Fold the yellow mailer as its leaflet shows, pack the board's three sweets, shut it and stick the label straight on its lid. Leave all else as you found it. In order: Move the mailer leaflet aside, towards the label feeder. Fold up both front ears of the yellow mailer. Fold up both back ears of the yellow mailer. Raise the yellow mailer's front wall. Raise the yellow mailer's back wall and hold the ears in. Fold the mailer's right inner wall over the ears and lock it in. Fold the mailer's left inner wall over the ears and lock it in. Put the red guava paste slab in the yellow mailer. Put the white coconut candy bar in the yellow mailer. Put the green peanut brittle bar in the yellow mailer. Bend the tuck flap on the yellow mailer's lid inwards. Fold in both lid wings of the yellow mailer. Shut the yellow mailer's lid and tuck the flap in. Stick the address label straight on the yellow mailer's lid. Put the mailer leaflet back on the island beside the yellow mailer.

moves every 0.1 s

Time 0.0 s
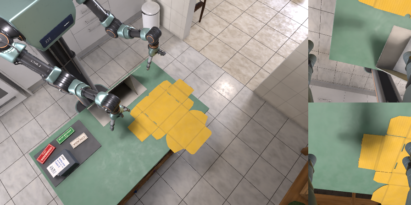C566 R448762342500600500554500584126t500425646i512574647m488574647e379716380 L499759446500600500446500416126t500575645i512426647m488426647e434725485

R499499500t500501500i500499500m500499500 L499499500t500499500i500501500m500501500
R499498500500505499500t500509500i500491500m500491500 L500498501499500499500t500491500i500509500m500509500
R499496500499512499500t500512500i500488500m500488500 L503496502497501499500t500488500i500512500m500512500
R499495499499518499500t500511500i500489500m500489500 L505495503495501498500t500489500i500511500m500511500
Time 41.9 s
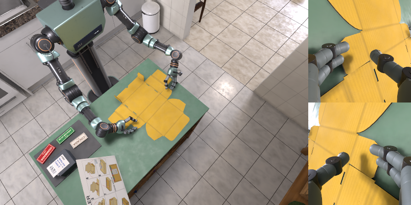C566 R466800346573558535485564425035t500476646i512522646m488534649e369760385 L526799417478559422428436473035t500524646i512477646m488468648e471759505

R504482509508494493500m500483497 L492483495491506507500m500517497
R509479514508494493500m500480496 L489480489491506507500m500519496
R514480519508495493500m500477495 L483480483493505506500m500520496
R519483525m500475494 L478483477495503505500m500521496
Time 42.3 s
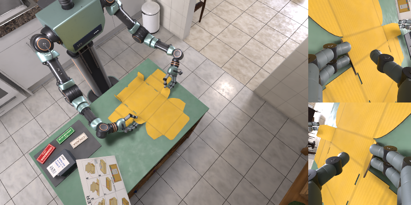C566 R469792350575550544495571429027t500476646i512520646m488521646e371758383 L522791413469550419431430483027t500524646i512481645m488480646e473757503

R519488522m500484496 L480489479m500513497
R517494523i500504502m500490497 L481495481i500494503
R517500525i500507502m500494498 L478500478i500492503m500505498
R521505528m500499500 L477504475i500497501m500500499
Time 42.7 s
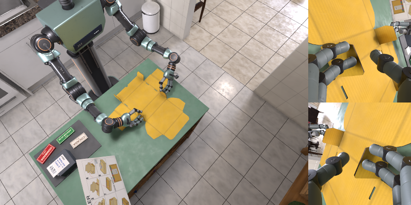C566 R477790359575548545496572430023t500476646i512523647m488510643e375760388 L514790404468548419432428484025t500524646i512477647m488488644e469759499

R521509527i500501500m500503501 L476509474m500497501
R518515523m500506502 L480515478m500495502
R513518517m500508503 L485518484m500493503
R509519513m500509503 L489518489m500492502
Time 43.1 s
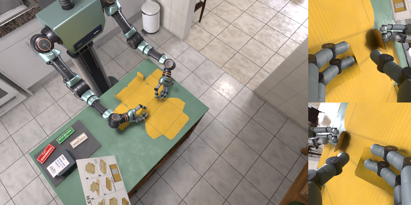C566 R484797368575548546496572431026t500476646i512524647m488515645e380760394 L507797395468548419432428484027t500524646i512477647m488484645e463760492

R505516508m500509503 L493515494m500492502
R502512504m500508502 L496512497m500492502
R501506502m500508501 L498507499m500493501
hold
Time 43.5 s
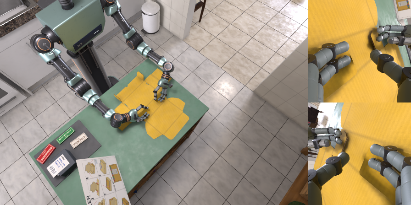C566 R485801370575548545496572431029t500476646i512523647m488521646e382760395 L506800394468548418432428485029t500524646i512477647m488479646e463760491

R499495500m500507501 L500495501m500494501
R497485497 L502484504m500494501
R493474493m500505501 L506474508
R488468489 L509469513
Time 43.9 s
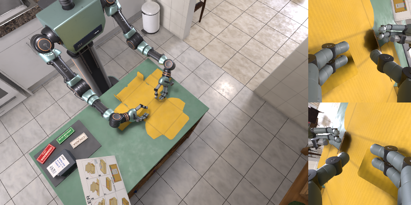C566 R484794368575548545496572431032t500476646i512523647m488526647e381761395 L508794396468549419432428484032t500524646i512477647m488474647e463761492

R484467485500500500500m500501500 L513467518m500500499
R481467480m500497500 L517467522m500503500
R480477481500500502500m500496499 L509473517499503497500t500508500i500492500m500495500
R479493488500500506500 L494482507498508492500t500517500i500483500m500486500
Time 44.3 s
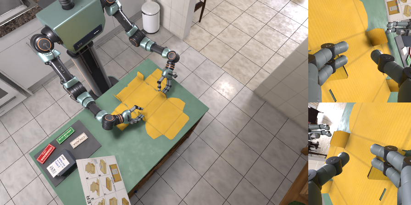C566 R477784360574550545494571430031t500476646i512523647m488524647e376760389 L512782403467549419430430486038t500528646i512473647m488473647e467760497

R478506494499500509500 L480490498498512488500t500519500i500481500m500483500
R477510496499500510500 L475491495497514486500
R477509495499500510500 L475491496497514485500
R477509496499500510500 L477492498497514486500
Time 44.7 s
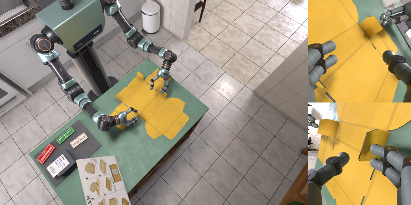C566 R467788358566561544484569430030t500476646i512523647m488523646e372761388 L503779401463553424416446503069t500544646i512457647m488458647e464761495

R476509495499500511500 L478494498497514486500
R476509495499501511500 L478494498496514486500
R476507495498501511500 L478495499496514486500
R475507495498502511500 L478496500496514486500
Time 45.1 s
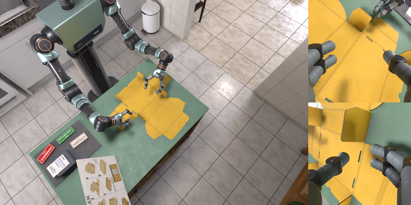C566 R458792355556571542473564428030t500476646i512523647m488523646e368761386 L494777400459557429410464523070t500544646i512457647m488458647e459763492

R475507495498502512500 L479498500496514486500
R474507494498502512500 L480499500496514487500
R473505494498503512500 L481499501495514487500
R472505493498503512500 L481500502495514486500
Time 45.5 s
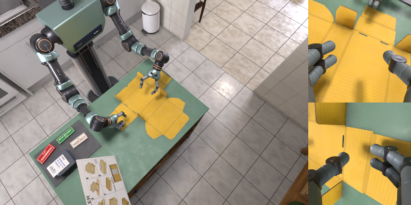C566 R446795352545581538459556428030t500476646i512523647m488523646e364762385 L486777400457561433411484543070t500544646i512457647m488458647e454764489

R472505494498503512500 L481501502495513486500
R472504494498504513500 L481502503496514487500
R471503494498505513500 L482502503495514487500
R471502493498505513500 L483502504495514487500
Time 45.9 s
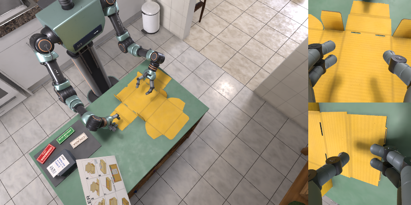C566 R435797349532589533446546430030t500476646i512523647m488523646e360762384 L479779401457565438420504560070t500544646i512457647m488458647e448766487

R476501495498503510500 L486501504496511490500
R488500498499502506500
hold
L500500501500500500500
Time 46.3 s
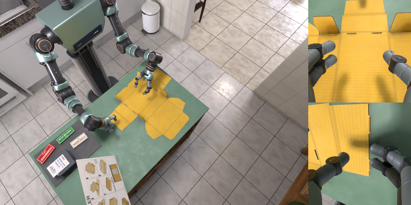C566 R430798348526591531440541431030t500476646i512523647m488523646e358762384 L476779402456566439425511565070t500544646i512457647m488458647e444767486

hold
hold
hold
hold
R499499502
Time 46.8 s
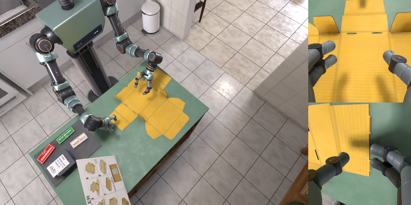C566 R430798348526591531441541431030t500476646i512523647m488523646e359762384 L476779402456566439425511565070t500544646i512457647m488458647e444767486

hold
hold
hold
R500503503 L499518501
R501508504 L498538501
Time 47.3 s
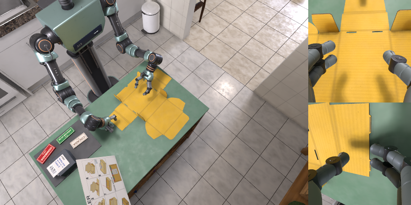C566 R430799348526591531441541431030t500476646i512523647m488523646e358762384 L476784402456567439425511566070t500544646i512457647m488458647e444767487

R501511506 L496550501
R501511505 L497547500
R501511504 L497541500
R501510503 L497536499
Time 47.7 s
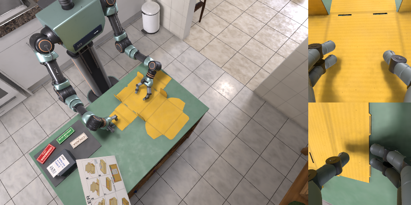C566 R431804350526591531441541431030t500476646i512523647m488523646e359764386 L475803401456566439425511566070t500544646i512457647m488458647e441769490

R501508503 L498527499
R501506503 L499518500
R501504503 L499516502
R502503503500499500500 L500518502
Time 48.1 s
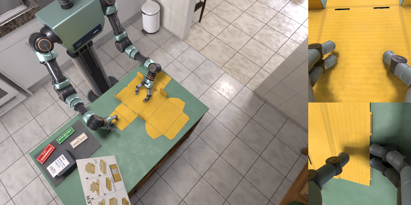C566 R431806351526591531441541430029t500476646i512522646m488522646e359764387 L474806401455565439425510566070t500544645i512457647m488457647e442768490

R505503503
R507503504m500501501
R507503506 Lm500499500
R507502506501500499500i500501501
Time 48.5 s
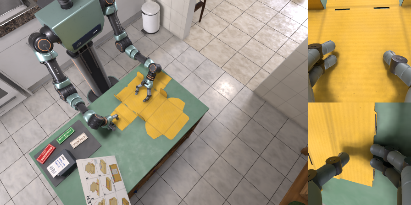C566 R432805352526592530441540430031t500476646i512524646m488524646e360764388 L474806401455565439425510566070t500544645i512457647m488457646e443768490

R506502504506500495500i500500501
R504501502512500491500
R502501500515500489500 Lt500500501
R502500500515500489500i500496500m500496500
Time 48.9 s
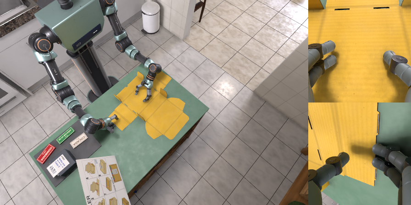C566 R431804352536584542446555436033t500476646i512526647m488526647e357763385 L474806401455565439425509566070t500544645i512457647m488457646e443768489

R503499501512500490500m500495500
R504498502510501491500i500495500 Lm500499501
R504497502509501492500i500494500m500493500 Lt500499502
R504496502510501492500i500492499m500492499
